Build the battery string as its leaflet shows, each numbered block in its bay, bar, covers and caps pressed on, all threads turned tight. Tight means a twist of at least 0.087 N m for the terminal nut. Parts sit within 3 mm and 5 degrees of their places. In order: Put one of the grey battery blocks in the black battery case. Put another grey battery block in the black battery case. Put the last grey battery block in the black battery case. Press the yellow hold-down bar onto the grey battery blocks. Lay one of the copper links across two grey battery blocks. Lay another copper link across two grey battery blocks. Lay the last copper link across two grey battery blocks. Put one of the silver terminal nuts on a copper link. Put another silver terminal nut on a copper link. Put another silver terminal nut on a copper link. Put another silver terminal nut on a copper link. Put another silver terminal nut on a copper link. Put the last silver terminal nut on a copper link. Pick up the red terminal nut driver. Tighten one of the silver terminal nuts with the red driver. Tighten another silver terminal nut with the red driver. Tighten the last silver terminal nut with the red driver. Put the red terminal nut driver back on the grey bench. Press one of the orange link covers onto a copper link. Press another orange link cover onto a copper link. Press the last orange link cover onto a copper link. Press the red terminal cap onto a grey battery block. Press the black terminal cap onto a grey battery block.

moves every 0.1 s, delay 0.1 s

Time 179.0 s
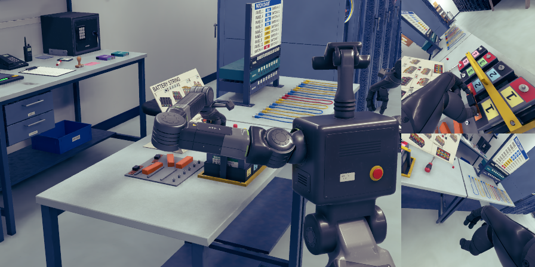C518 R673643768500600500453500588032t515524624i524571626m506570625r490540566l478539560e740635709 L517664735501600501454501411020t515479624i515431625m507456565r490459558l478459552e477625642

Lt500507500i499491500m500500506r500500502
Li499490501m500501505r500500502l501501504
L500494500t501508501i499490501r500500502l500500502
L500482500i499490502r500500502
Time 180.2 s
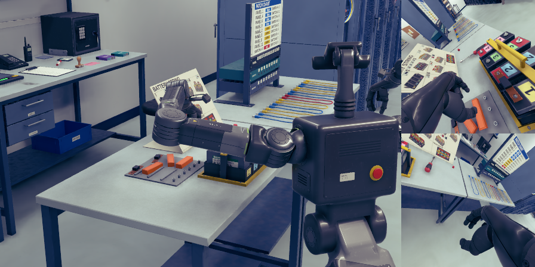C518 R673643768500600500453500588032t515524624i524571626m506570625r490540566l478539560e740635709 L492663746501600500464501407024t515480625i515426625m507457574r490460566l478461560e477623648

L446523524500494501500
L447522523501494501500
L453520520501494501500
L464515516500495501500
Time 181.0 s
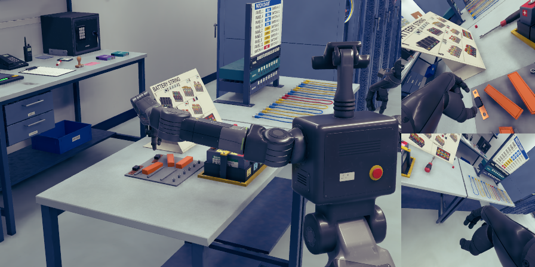C518 R673643768500600500453500588032t515524624i524571626m506570625r490540566l478539560e740635709 L458677761501600500476500403024t515480625i515426625m507457574r490460566l478461560e480628668

hold
hold
hold
L500498500
hold
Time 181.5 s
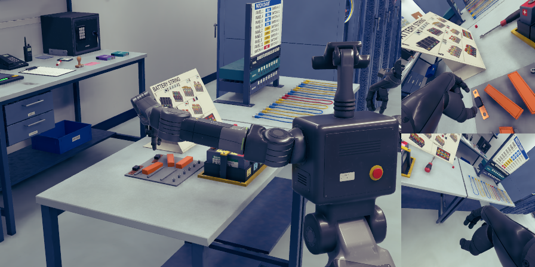C518 R673643768500600500453500588032t515524624i524571626m506570625r490540566l478539560e740635709 L458677761500600500476500403024t515480625i515426625m507457574r490460566l478461560e480628668

hold
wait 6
L501508499e500500499
L501516499e500502498
L500519498
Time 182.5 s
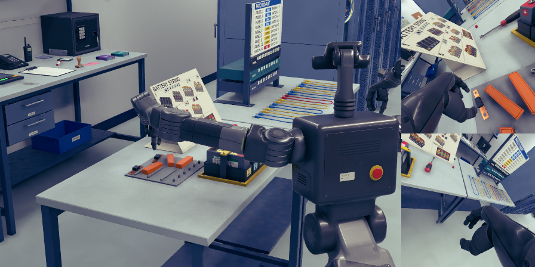C518 R673643768500600500453500588032t515524624i524571626m506570625r490540566l478539560e740635709 L458678761500600500476500403024t515480625i515426625m507457574r490460566l478461560e480628668

L500517499
L500515499
L500513500501500500500
L500508499
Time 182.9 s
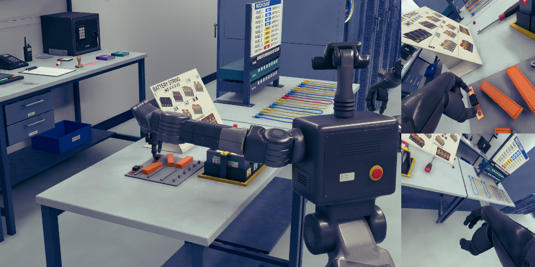C518 R673643768500600500453500588032t515524624i524571626m506570625r490540566l478539560e740635709 L458686761500600500476500403024t515480625i515426625m507457574r490460566l478461560e480630668

hold
hold
Lt500495500i500505500
hold
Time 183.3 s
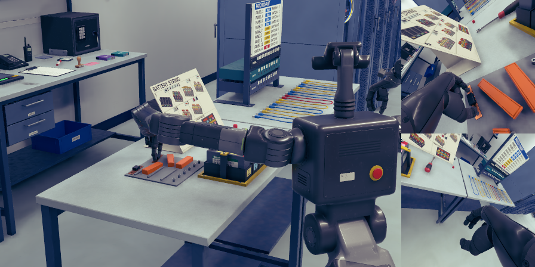C518 R673643768500600500453500588032t515524624i524571626m506570625r490540566l478539560e740635709 L458688761500600500476500403024t515480625i515426625m507457574r490460566l478461560e479631667

Lt500495500i500505500
Lt500494500i500505500
Lt500494500i500505500
L501500500t500494500i500506500
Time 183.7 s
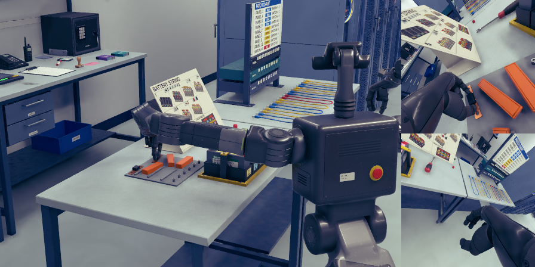C518 R673643768500600500453500588032t515524624i524571626m506570625r490540566l478539560e740635709 L458688761500600500476500403015t515475625i515432626m507457574r490460566l478461560e479631667

Lt500498499i500502499
Lt501490497i501509497m500500499l500500499
Lt502482495i503516495m500500497r500500497l501500497
Lt503477493i504521493
Lm500500497r500500497l501499497
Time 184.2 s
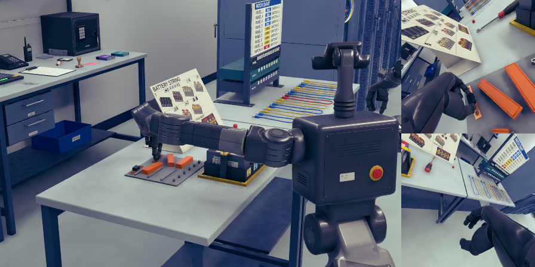C518 R673643768500600500453500588032t515524624i524571626m506570625r490540566l478539560e740635709 L458688761500600500476500403012t515472624i515435625m507457572r490460564l479461558e479631667

Li503521493m500500497r500500497l501499497
Lm500500497
Lm500500497r500500497l500500498
hold
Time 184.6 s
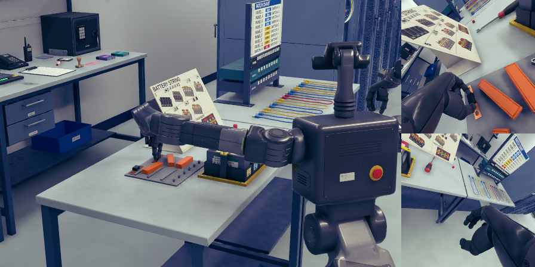C518 R673643768500600500453500588032t515524624i524571626m506570625r490540566l478539560e740635709 L458688761500600500476500403011t515472624i516435625m507457568r490460560l479460554e479631667

L500493500m500500497r500499497l500500498
L500481500
L508470500m500500497l500499498
L524468500500502500500
L541472501500504500500m500499498r499499499e499484490
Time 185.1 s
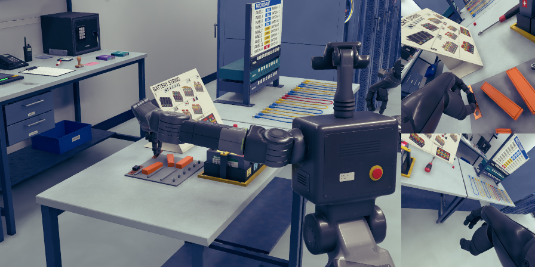C518 R673643768500600500453500588032t515524624i524571626m506570625r490540566l478539560e740635709 L459682761500600500476500403011t515472624i516435625m507457565r490459558l479460552e479629667

L553477502500505500500e501484491
L558480503500505500500e501486495
L560482503500506500500m500499499r500498499l500499499e502488499
L561481503500506500500e504485502
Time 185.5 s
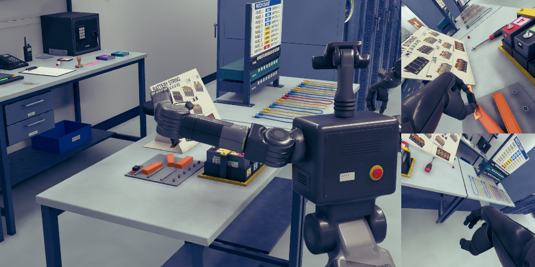C518 R673643768500600500453500588032t515524624i524571626m506570625r490540566l478539560e740635709 L480672762500600500470500405012t515472624i516435625m507456563r490459557l478459552e479623663

L562481503500506499500
L559482502500505499500
L560481503500506499500
L558482502500506500500e511481517
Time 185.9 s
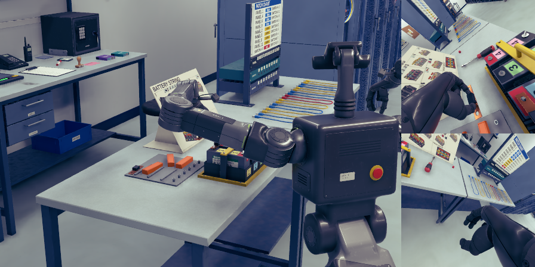C518 R673643768500600500453500588032t515524624i524571626m506570625r490540566l478539560e740635709 L506664763500600501462501407012t515472624i516435625m507455562r490457556l478458551e481617665

L556483502500505500500e512481517
L546489501500504500500e511485515
L529500501500503499500
L514505500
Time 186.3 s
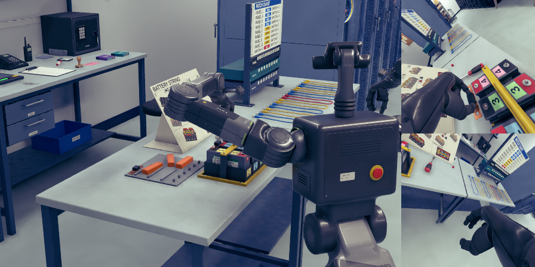C518 R673643768500600500453500588032t515524624i524571626m506570625r490540566l478539560e740635709 L528658764499600500456500410012t515472624i516435625m507455562r490457556l478458551e486610672

hold
hold
Lt504478493
hold
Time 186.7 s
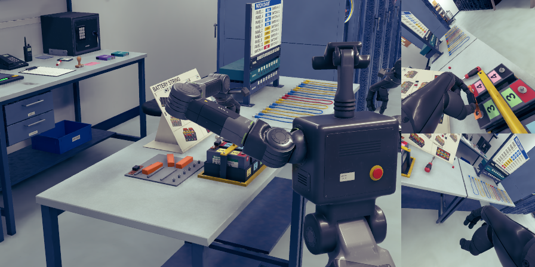C518 R673643768500600500453500588032t515524624i524571626m506570625r490540566l478539560e740635709 L532660765500600500454500411012t515472624i516435625m507455562r490457556l478458551e487610673

hold
hold
hold
L498499499
hold
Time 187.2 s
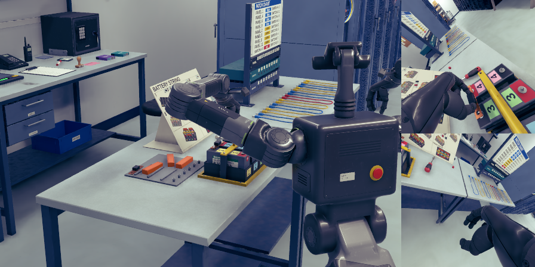C518 R673643768500600500453500588032t515524624i524571626m506570625r490540566l478539560e740635709 L532660765501600500454501411012t516472624i516435625m507455562r490457556l478458551e486610673

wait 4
L500499499
hold
hold
L499501499500501501500
L499504499500502501500
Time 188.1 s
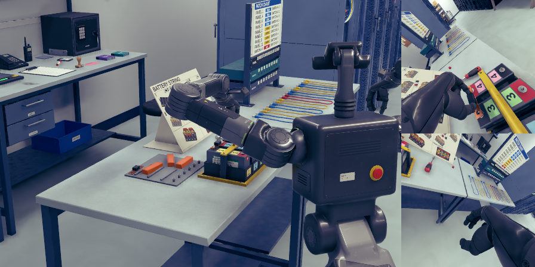C518 R673643768500600500453500588032t515524624i524571626m506570625r490540566l478539560e740635709 L532660765500600500454501411012t516472624i516435625m507455562r490457556l478458551e486610673

L499506499
L499505499
L499506499
L500506499
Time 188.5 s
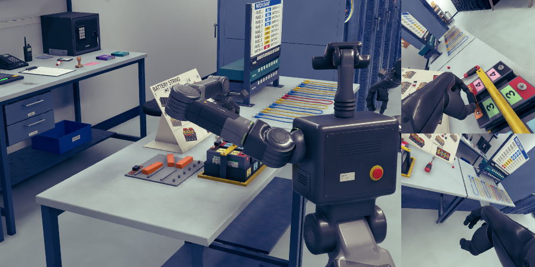C518 R673643768500600500453500588032t515524624i524571626m506570625r490540566l478539560e740635709 L532662765500600500453500412012t516472624i516435625m507455562r490457556l478458551e486611673

L500504499
Lt501478493
hold
hold
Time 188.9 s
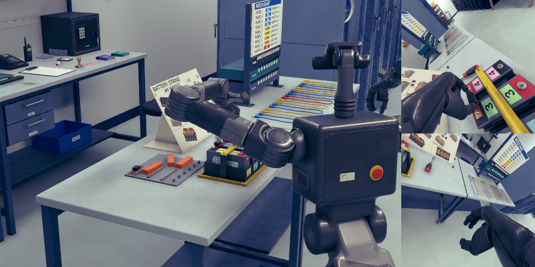C518 R673643768500600500453500588032t515524624i524571626m506570625r490540566l478539560e740635709 L532664765500600500453500412012t516472624i516435625m507455562r490457556l478458551e486612674

hold
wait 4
Lt501488497i501512497
Lt500499500i500501500
Lt500501500i500499500
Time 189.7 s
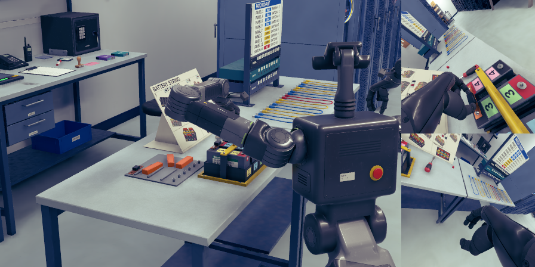C518 R673643768500600500453500588032t515524624i524571626m506570625r490540566l478539560e740635709 L532664765500600500453500412012t515472624i516434625m507455562r490457556l478458551e486612674

Lt500502500i501499500
Lt500502500i500498500
Lt500502500i500498500
Lt500506500i500494500m500501504r500501502l500501501
Lt500505500i500496500m500501506r500500504l501502505
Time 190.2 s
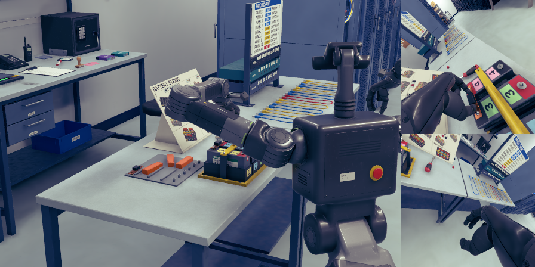C518 R673643768500600500453500588032t515524624i524571626m506570625r490540566l478539560e740635709 L532664765500600500453500412017t515475625i516431626m507455563r490457556l478458551e486612674

Lm500500506r500501504l500501504
Li499498500m499500506r500502506l501502504
Lt500504500m499500505r500502505l501501505
Lt500505500i499497500m500501504r500500503l501501504
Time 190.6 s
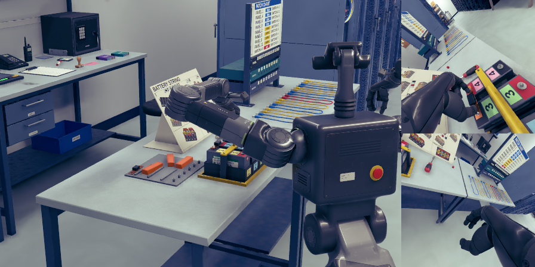C518 R673643768500600500453500588032t515524624i524571626m506570625r490540566l478539560e740635709 L532664765500600500453500412020t515477624i515429625m506456570r490459562l478461556e486612674

Lm500500502r500500502l500500502
Lt499506500i499497500m500500502r500500502l500500501
hold
Li499496500
L499495499t499507501
L499484499
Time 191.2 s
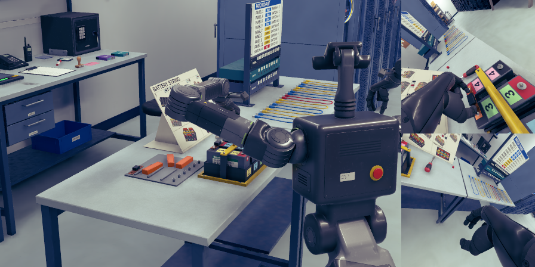C518 R673643768500600500453500588032t515524624i524571626m506570625r490540566l478539560e740635709 L532664765500600500453500412021t515478624i515428625m506456574r490459566l479461559e486612674

L493475497t500506501
L480475492t501500500i500501500e496496486
L466484487501499500500t501497500e492501479
L454498482t500496500i500502500e487512473
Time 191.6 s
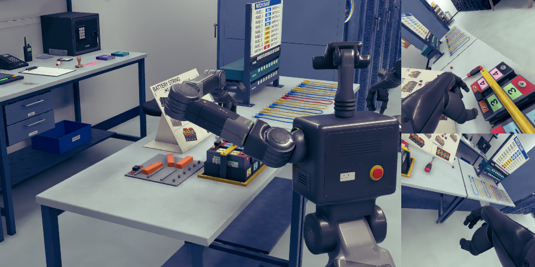C518 R673643768500600500453500588032t515524624i524571626m506570625r490540566l478539560e740635709 L527655763499600501453500412028t515484625i515425625m506456574r490459566l479461559e486610671

L446509479500498499500t500497500e486518471
L443514479500498499500e487520470
L445515479499498500500i500501500e490519474
L447514480500498500500e492518477
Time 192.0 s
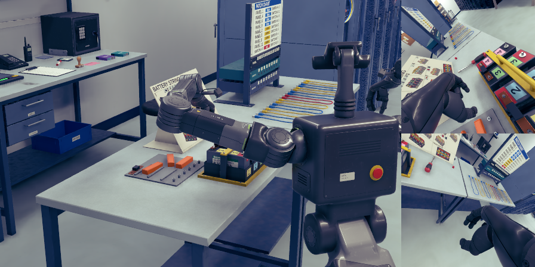C518 R673643768500600500453500588032t515524624i524571626m506570625r490540566l478539560e740635709 L504659755500600501455501410024t515480625i515426625m506456574r490459566l479461559e480617659

L445514479500498500500e494515478
L446514480500498501500
L445515479
L446515480500498500500
